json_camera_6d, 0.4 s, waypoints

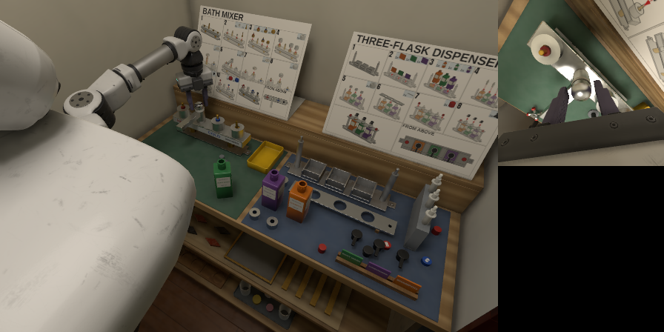R -179 -220 1001, 2 72 70, 90 -32 31, 43. Camera 676, -1 -72 -69
{"arm": {"position": [-0.179, -0.220, 1.001], "rotation": [-0.446, -0.619, 0.646, 0.895, -0.322, 0.309], "gripper": 0.043}}

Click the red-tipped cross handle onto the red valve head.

{"arm": {"position": [-0.186, -0.238, 0.968], "rotation": [-0.472, -0.609, 0.637, 0.881, -0.340, 0.328], "gripper": 0.048}}
